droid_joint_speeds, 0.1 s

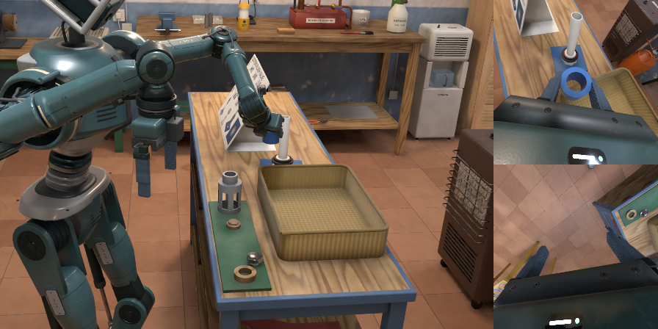R joints 123 69 -97 94 -76 113 -153, 411 -405 417, 0 0 -100, 0 100 0, 110. L joints 100 50 -119 110 -123 108 141, 447 390 216, 11 76 -64, 99 -15 0, 48. Torso joints 479. Base. Camera 814 -1334 899, -23 88 -41, 96 26 4

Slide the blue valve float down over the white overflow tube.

[0.00, 0.00, 0.00, 0.00, 0.00, 0.00, 0.00, 0.00, 0.16, 0.38, 0.02, -0.36, -0.03, 0.00, -0.40, 0.63, 0.000, 0.000, 0.000, 0.00]
